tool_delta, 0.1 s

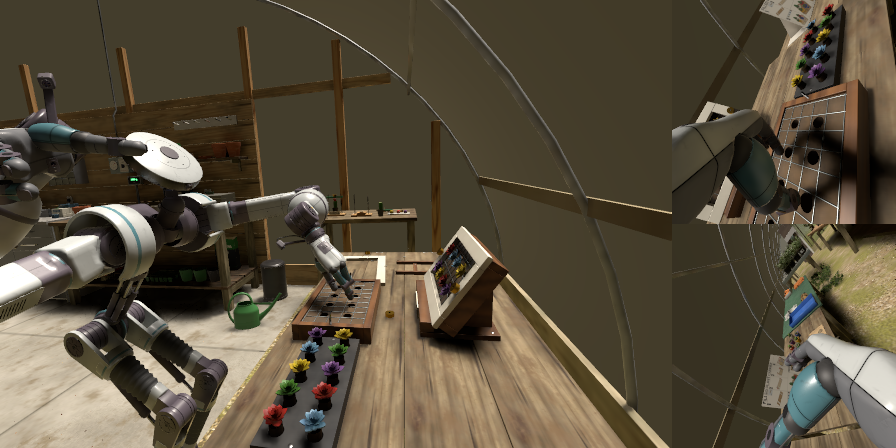R -301 -26 385, 95 17 -25, -28 22 -93, 119, tips 21 -14 152, 30 130 154, 6 130 155. L -7 370 908, 28 94 19, -55 0 84, 41, tips 21 -16 153, 21 -100 155, 8 -54 93. Base. Camera 445, -1 18 98, 100 6 0

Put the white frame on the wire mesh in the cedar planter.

R500500500 L492500479500500500501t500500500i500500500m500500500
